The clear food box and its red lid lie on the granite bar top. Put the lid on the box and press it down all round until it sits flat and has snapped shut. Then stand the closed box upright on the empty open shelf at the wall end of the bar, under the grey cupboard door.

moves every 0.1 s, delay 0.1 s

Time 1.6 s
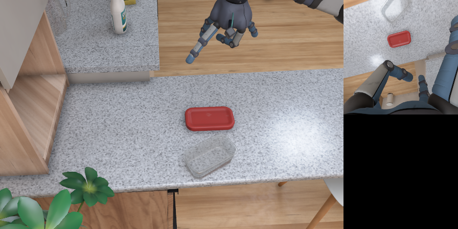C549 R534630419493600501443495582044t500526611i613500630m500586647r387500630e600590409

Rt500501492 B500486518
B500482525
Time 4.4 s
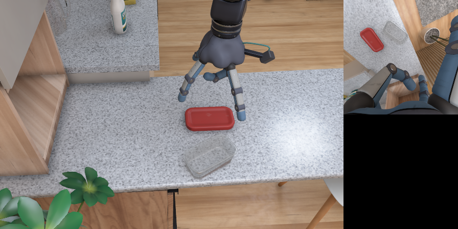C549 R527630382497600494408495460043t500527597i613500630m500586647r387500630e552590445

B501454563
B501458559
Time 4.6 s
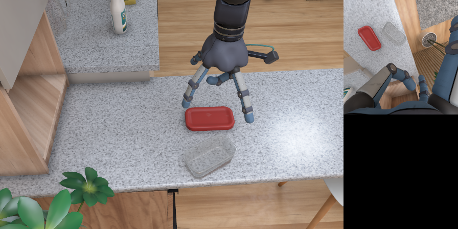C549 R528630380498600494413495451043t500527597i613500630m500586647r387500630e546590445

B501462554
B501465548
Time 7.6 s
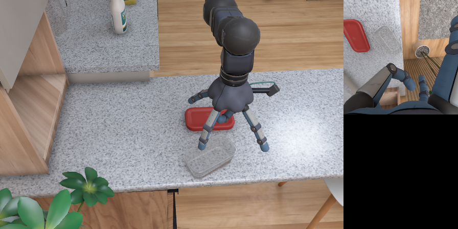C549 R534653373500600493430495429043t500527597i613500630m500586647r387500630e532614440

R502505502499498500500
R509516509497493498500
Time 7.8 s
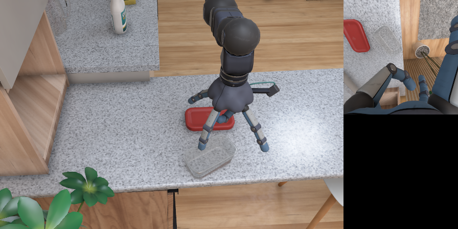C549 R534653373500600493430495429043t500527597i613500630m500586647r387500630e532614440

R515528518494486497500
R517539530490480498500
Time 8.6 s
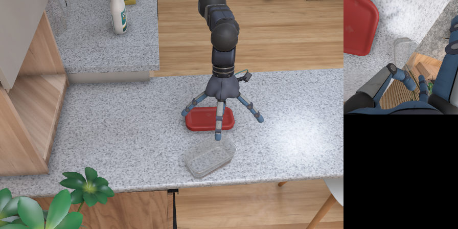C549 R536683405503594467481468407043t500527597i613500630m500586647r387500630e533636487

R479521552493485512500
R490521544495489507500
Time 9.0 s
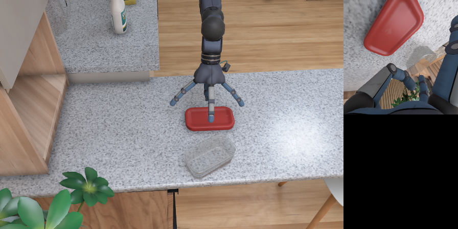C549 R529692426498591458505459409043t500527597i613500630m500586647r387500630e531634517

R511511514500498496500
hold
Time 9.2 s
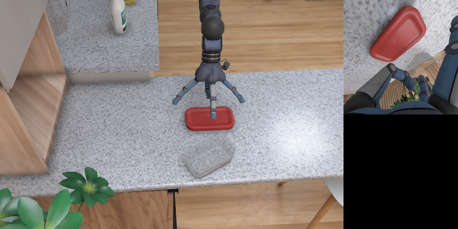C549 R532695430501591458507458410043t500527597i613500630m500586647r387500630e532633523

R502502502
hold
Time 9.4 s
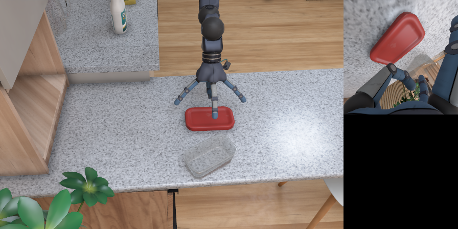C549 R533695431503591458506458410043t500527597i613500630m500586647r387500630e533632524

hold
R501518497
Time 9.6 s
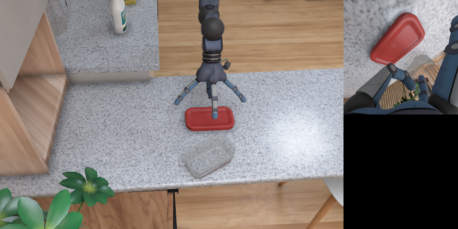C549 R533695431503591458506458409043t500527597i613500630m500586647r387500630e533632524

R502535496
R501535496
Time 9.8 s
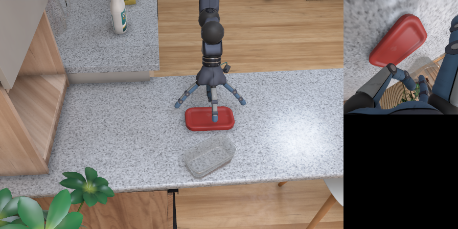C549 R533701431503591458506458409043t500527597i613500630m500586647r387500630e533632523

R501527497499501500500
R501515499
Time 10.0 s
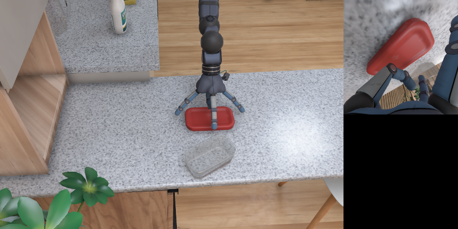C549 R533708430503591458506458409043t500527597i613500630m500586647r387500630e532633521

R500504500500500500500
hold
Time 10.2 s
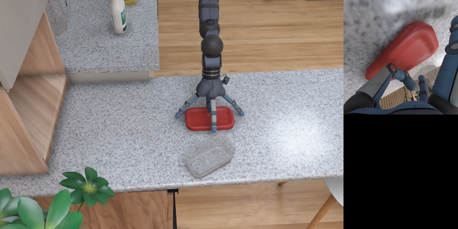C549 R534711430502590458505457410043t500527597i613500630m500586647r387500630e531633520

hold
Ri494500504r506500504
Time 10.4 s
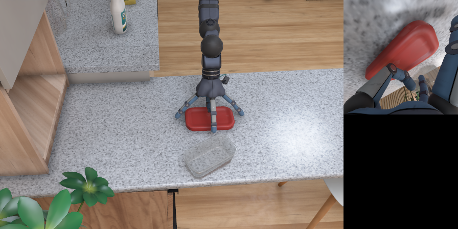C549 R533711429502591458505458410043t500527597i613500630m500586647r387500630e532633520

Ri485500511r515500511
Ri485500510r515500510
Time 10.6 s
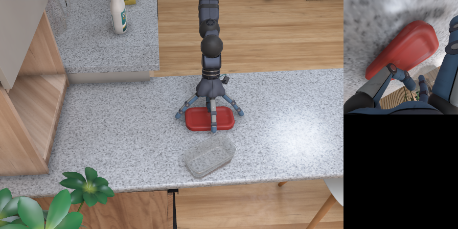C549 R534711430502591458505458410043t500527597i610500632m500586647r390500632e532633520

Ri484500509r516500509
Ri484500508r516500508
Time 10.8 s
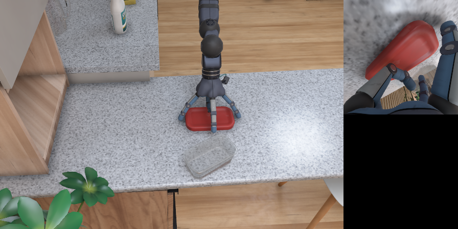C549 R534710430502591458505458410043t500527597i599500640m500586647r401500640e532633520

Ri486500506r514500506
Ri483500507r517500507
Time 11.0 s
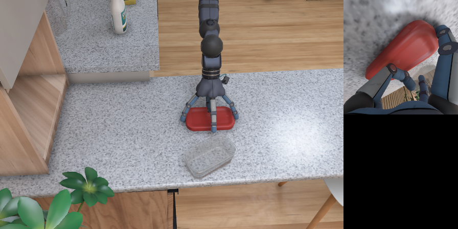C549 R533710429502591458505458410043t500527597i593500643m500586647r407500643e532633520

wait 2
R500483498
R500466496500499500500
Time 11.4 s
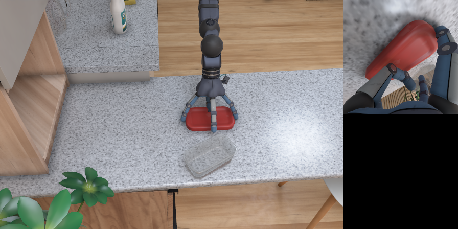C549 R534710430502591458505458410043t500527597i592500643m500586647r408500643e532633520

R500463493500498500500
R499466491500497500500
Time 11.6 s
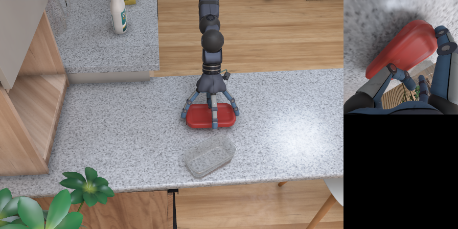C549 R534703429503590457506457410043t500527597i592500644m500586647r408500643e532633521

R499467489500497499500
R500473485500496500500
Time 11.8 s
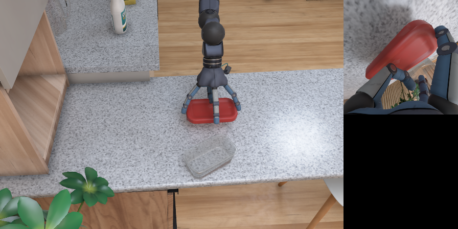C549 R533695427504590457508457410043t500527597i592500644m500586647r408500643e533633520

R498484480500494500500
R498492476501493500500
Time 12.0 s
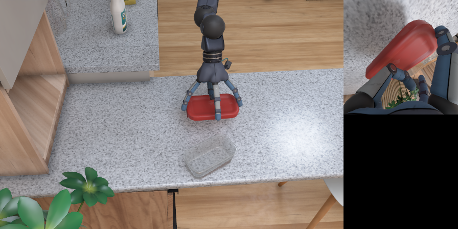C549 R533689424505590457510457410043t500527597i592500644m500586647r408500643e535634516

R496496475501492500500
R497497475501492499500
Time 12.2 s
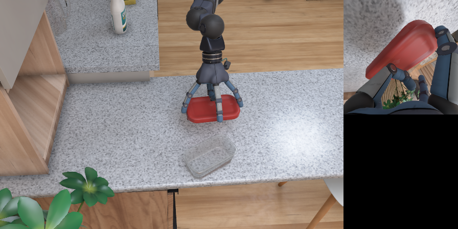C549 R533686419506590458515457411043t500527597i592500644m500586647r408500643e534636506

R497499466501489499500
R496500449501484499500
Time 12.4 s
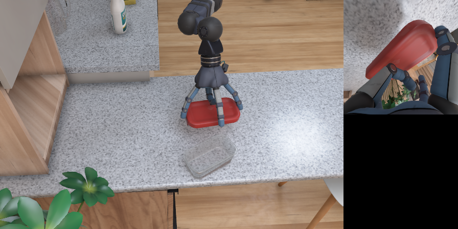C549 R532685414509590458521457412043t500527597i592500644m500586647r408500643e530636495

R495502443501482499500
R495502447500483499500
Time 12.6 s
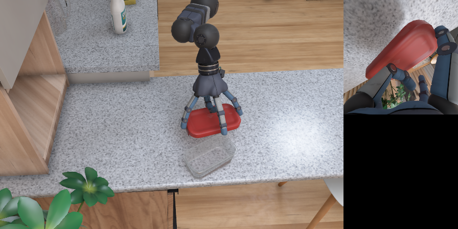C549 R531685403514591460531458415043t500527597i592500644m500586647r408500643e525635482

R497507462500487499500
R498511476500493500500
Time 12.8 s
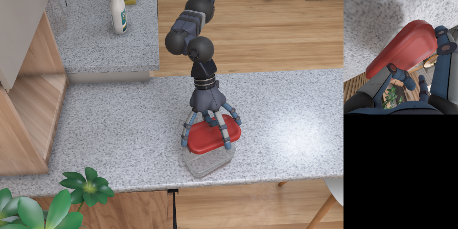C549 R530686391519591463541458419043t500527597i592500644m500586647r408500643e521631471

R500511490500497500500
hold
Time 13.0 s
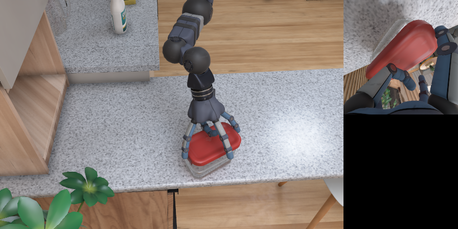C549 R530688385522591464546458422043t500527597i592500644m500586647r408500643e520629466

R500501500
R500501501
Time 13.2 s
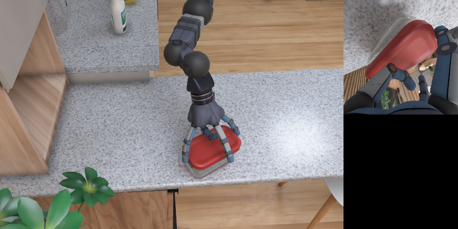C549 R530689385522591464547458422043t500527597i592500644m500586647r408500643e520629466

hold
hold
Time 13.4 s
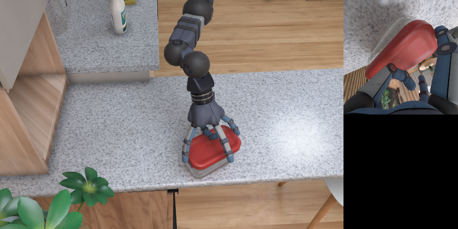C549 R530689385522591464547458422043t500527597i592500644m500586647r408500643e520629466

R498502499501500498500
R495506498503499494500
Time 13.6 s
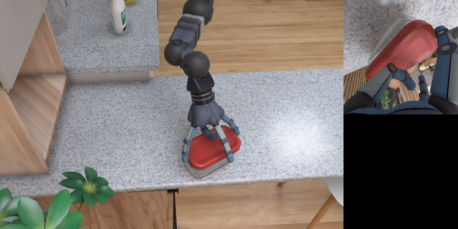C549 R530690385522591464547458422043t500527597i592500644m500586647r408500643e520630467

R495508498503499494500
R498508500502500497500
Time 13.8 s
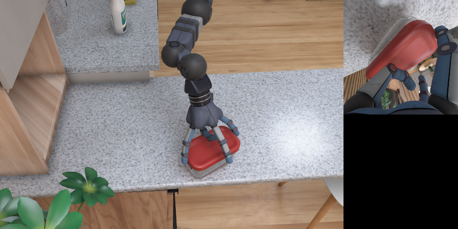C549 R529691384526590466545458422043t500527597i592500644m500586647r408500643e518628464

R500508501
R500506500
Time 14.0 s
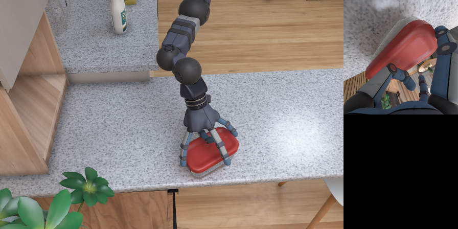C549 R529693384529590468544458421043t500527597i592500644m500586647r408500643e517627463

R501504501
R503502502
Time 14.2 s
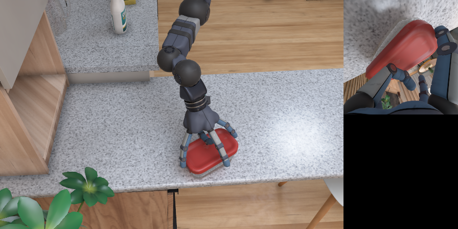C549 R528694384529590468544458421043t500527597i592500644m500586647r408500643e517628463

R504500502
R504500502
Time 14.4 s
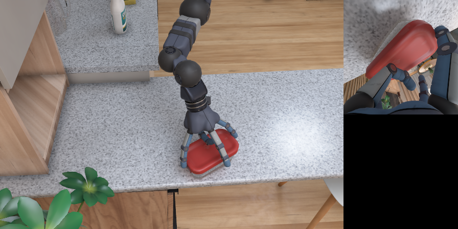C549 R529695385529590468544458421043t500527597i592500644m500586647r408500643e518628464

R502501501499500501500
R501503501498500503500
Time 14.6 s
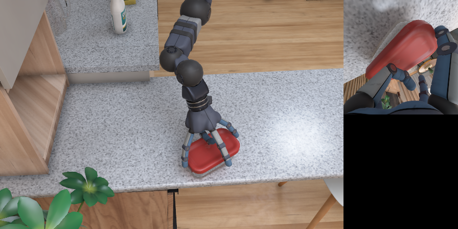C549 R530695385528590468544458421043t500527597i592500644m500586647r408500643e518628464

R501504501498500504500
R501504501498500504500
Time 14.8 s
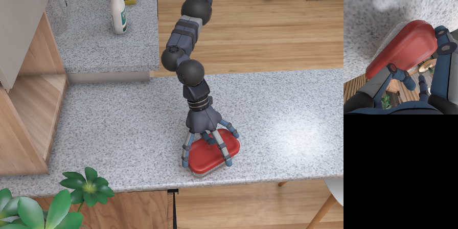C549 R530695385527590466545457422043t500527597i592500644m500586647r408500643e519629466

R500503500498500503500
R500504500498500502500
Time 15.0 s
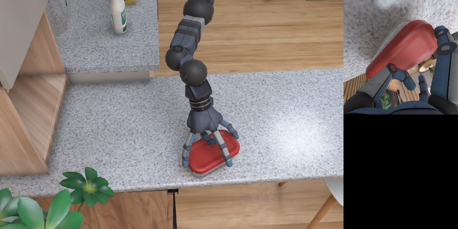C549 R530696385524591465547458422043t500527597i592500644m500586647r408500643e521630468

R500503500
R500501500499500501500
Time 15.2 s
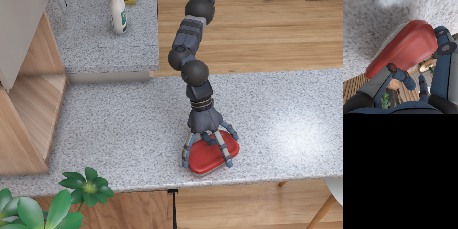C549 R530697385523590464547457423043t500527597i592500644m500586647r408500643e522631469

R500501500
hold
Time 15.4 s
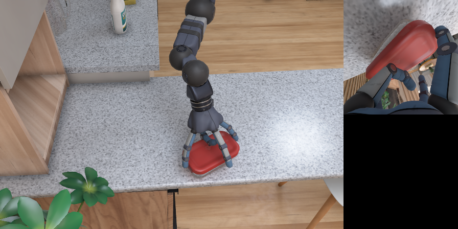C549 R530697385522590463548457423043t500527597i592500643m500586647r408500643e522631470

hold
R500503501
R500506501
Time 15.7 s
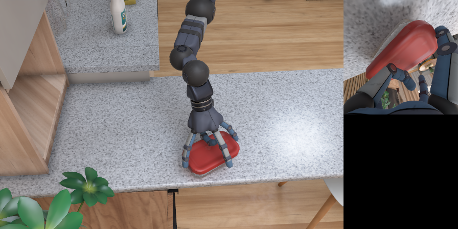C549 R530697385522590463548457423043t500527597i592500643m500586647r408500643e522631470

R500508501
R501509501
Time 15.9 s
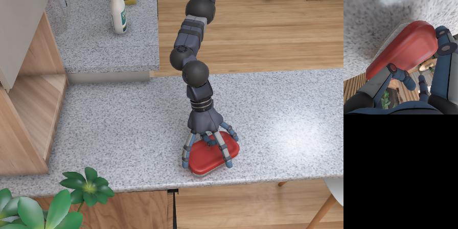C549 R530698385522590463548457423043t500527597i593501643m500586647r408501643e522631470

R501508501
hold
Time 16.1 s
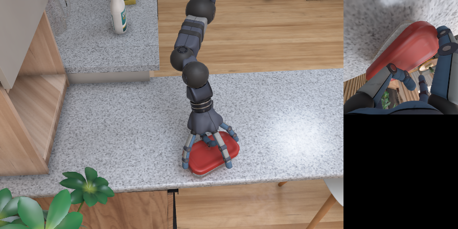C549 R530699385522590463548457423043t500527597i594502642m500586647r408501643e522631470

hold
R501505501
hold
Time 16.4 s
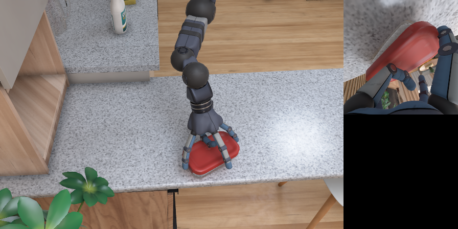C549 R530699385522590463548457423043t500527597i594502642m500586647r407502643e523631470

hold
R501502501
R501498501
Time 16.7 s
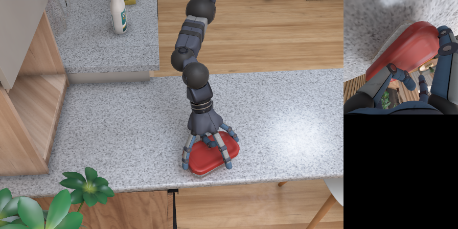C549 R530699385522590463548457423043t500527597i594502642m500586647r407502643e523631470

R501497501
hold
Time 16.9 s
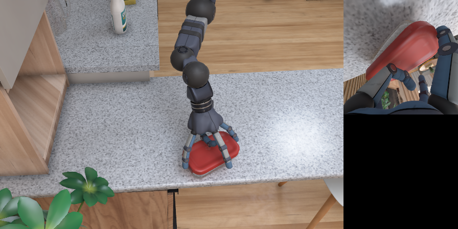C549 R530698385522590463548457423043t500527597i593501643m500586647r407501643e522631470

hold
Ri489500505r510500505
Ri512500493r488500493
Ri514500491r487500492
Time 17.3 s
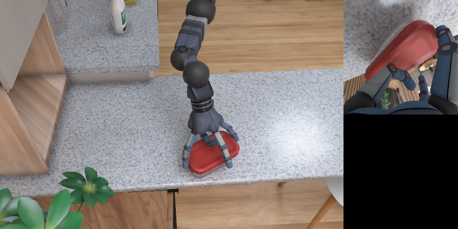C549 R530698385522590463548457423043t500527597i593500643m500586647r407500643e522631470

Ri514500491r488500492
Ri506500496r495500496
